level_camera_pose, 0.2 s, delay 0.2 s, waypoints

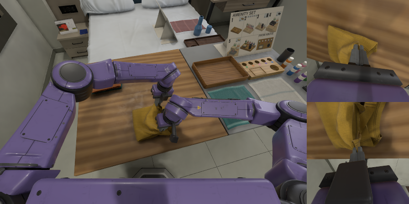R 40 589 233, -22 98 3, 95 20 25, 4. L 22 589 374, -20 98 -6, 95 21 25, 5. Base. Head 0 57. Camera 677, 0 84 54, 100 0 0
R510647308478598503595520525004 L506647343480598494595521525005 B500500500 E500500

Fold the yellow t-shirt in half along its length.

R511649308478598503595520525003 L506649344481598494595520525002 E496495
